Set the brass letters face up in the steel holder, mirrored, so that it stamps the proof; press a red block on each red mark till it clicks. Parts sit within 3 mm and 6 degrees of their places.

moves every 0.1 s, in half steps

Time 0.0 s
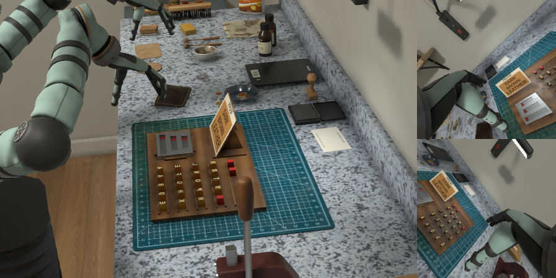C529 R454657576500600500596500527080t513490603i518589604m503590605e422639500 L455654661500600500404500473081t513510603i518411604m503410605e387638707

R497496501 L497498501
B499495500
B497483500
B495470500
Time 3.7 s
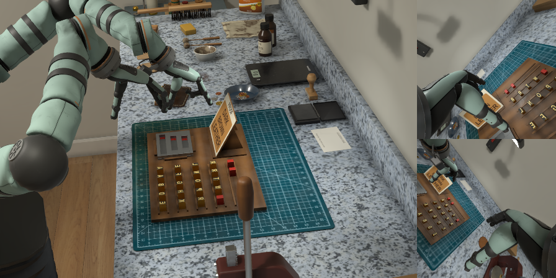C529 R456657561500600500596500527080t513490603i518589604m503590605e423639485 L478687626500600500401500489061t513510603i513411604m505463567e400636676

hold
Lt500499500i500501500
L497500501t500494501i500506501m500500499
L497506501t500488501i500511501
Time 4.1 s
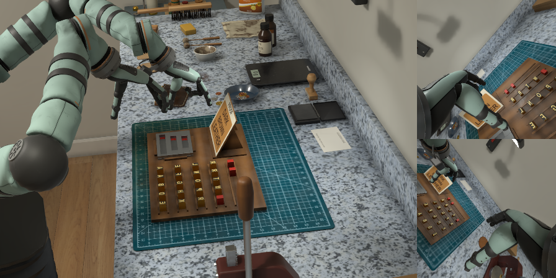C529 R456657561500600500596500527080t513490603i518589604m503590605e423639485 L478687626500600500401500489055t513507604i513415605m505463563e401636676

L496514500t500485501i500515501
L496518500t500487500i500514500
L497524501t500488500i500513500
L496532502t500487500i500512500
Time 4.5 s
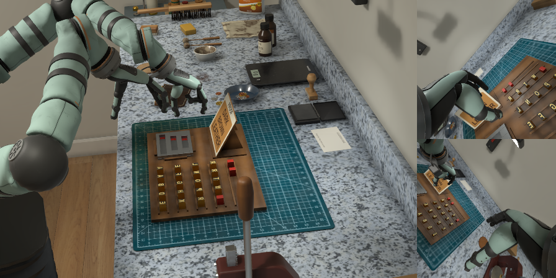C529 R456657561500600500596500527080t513490603i518589604m503590605e423639485 L478693625500600500401500489030t513491604i513432605m505463562e401638676

L496538502t500487500i500511500
L497540501t500495500i500504500
L497542501t500502500
L497542501t500499500i500502500
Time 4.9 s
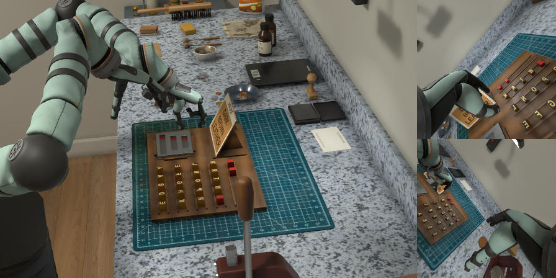C529 R456657561500600500596500527080t513490603i518589604m503590605e423639485 L478702626500600500401500489021t513485605i513439605m505463562e403642677

L497542501t500495499i500506499
L497540501t501482496i501517496m500500498
L496542502t500498500i500501500m499500500
L497542501t500495499i500504499m499500500
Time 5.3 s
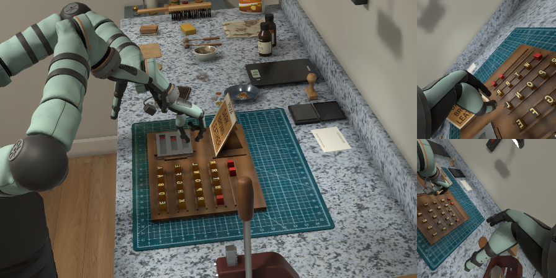C529 R456657561500600500596500527080t513490603i518589604m503590605e423639485 L477712626500600500401500489007t513475603i513448604m505463562e405647677

L497540501t499506502i499492502m500500501
L497536501
L497530501e508514493
L497524501
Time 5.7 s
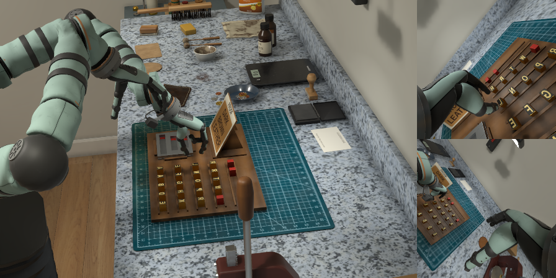C529 R456657561500600500596500527080t513490603i518589604m503590605e423639485 L478720626500600500401500489014t512479605i513442605m505463562e407652677

L497518501
L496514502
L496506502
hold
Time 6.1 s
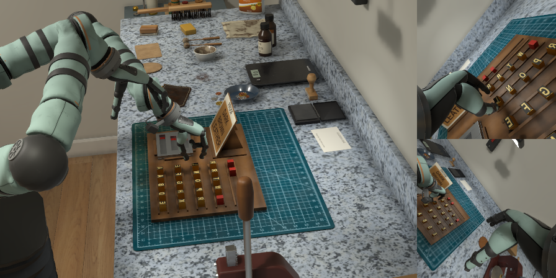C529 R456657561500600500596500527080t513490603i518589604m503590605e423639485 L477723626500600500401500489014t512480605i513442605m505463562e408653676

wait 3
L497496501
L496494500
hold
hold
L497500501t500499500
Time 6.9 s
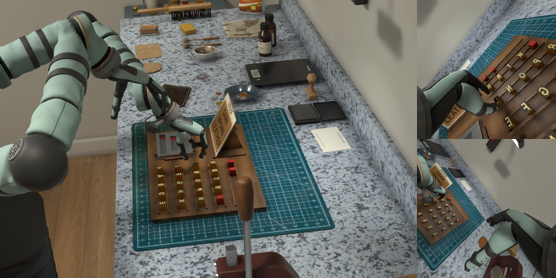C529 R456657561500600500596500527080t513490603i518589604m503590605e423639485 L477723625500600500401500489014t512480605i513442605m505463562e407653676

L499516502
L501532503500502500500
L501526503
L497514501
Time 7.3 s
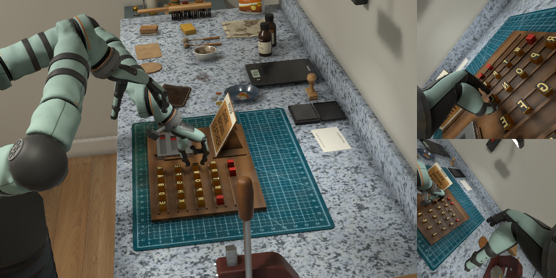C529 R456657561500600500596500527080t513490603i518589604m503590605e423639485 L478728626500600500400500490014t512479605i513442605m505463562e409657676

L496504500
hold
hold
hold
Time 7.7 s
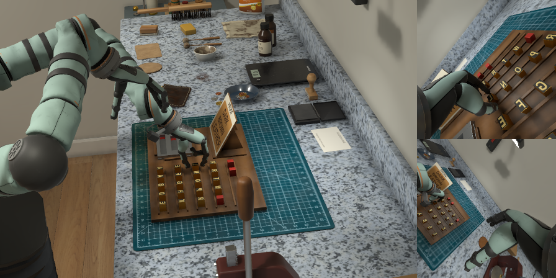C529 R456657561500600500596500527080t513490603i518589604m503590605e423639485 L478729626500600500400500490013t512479605i513442605m505463562e409657676

Lt500496500i500503500
Lt500494500i500505500
hold
Lt500494500i500505500
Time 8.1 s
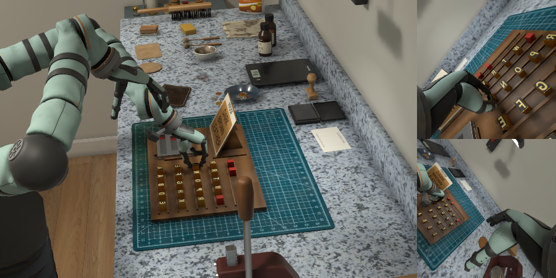C529 R456657561500600500596500527080t513490603i518589604m503590605e423639485 L478729626500600500400500490006t513474605i513446605m505463562e409657676

Lt500494500i500505500
Lt500498500i500501500
Lt501494498i501506498m500500499
Lt501489496i502511496m500500497
L497496501t501486495i502514495
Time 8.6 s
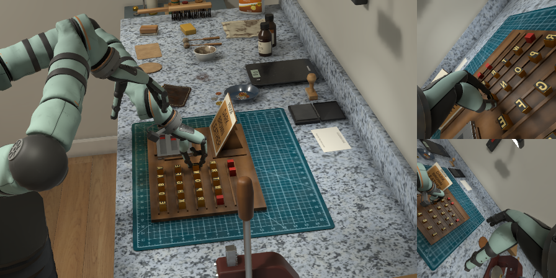C529 R456657561500600500596500527080t513490603i518589604m503590605e423639485 L478729626500600500400500490004t513472605i513448605m505463561e409657676

L497482501m500500497
L496466502t501486495i502514495m500500497
L491460508499500502500
L482464515499500506500m500500497
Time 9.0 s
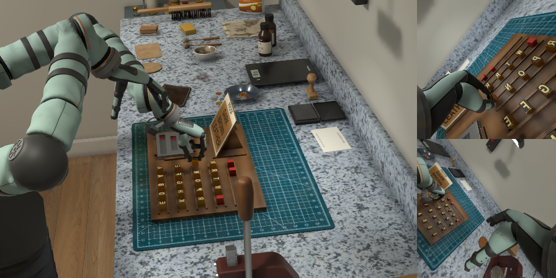C529 R456657561500600500596500527080t513490603i518589604m503590605e423639485 L477724626499600500400499490003t513471605i513448605m505463558e407654677

L465476533499500511500
L451486550498500515500
L451494550497500517500m500500498
L457498543497500517500
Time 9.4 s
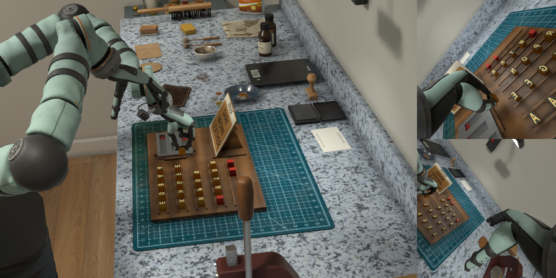C529 R456657561500600500596500527080t513490603i518589604m503590605e423639485 L468721635490599499401490490003t513471604i513448605m506463555e401650686

L454500545499500518500
L448500551500500516500m500499498
L456500542
L471498527
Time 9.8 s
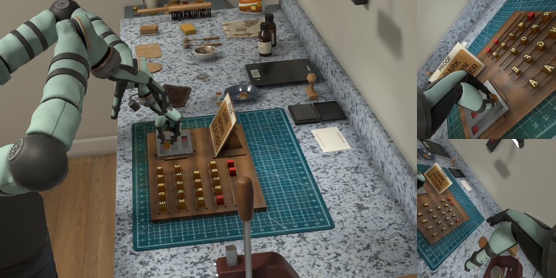C529 R456657561500600500596500527080t513490603i518589604m503590605e423639485 L459721645480598498402480491004t513471604i513448605m506462553e394649694

L486498513
L494498503
hold
hold
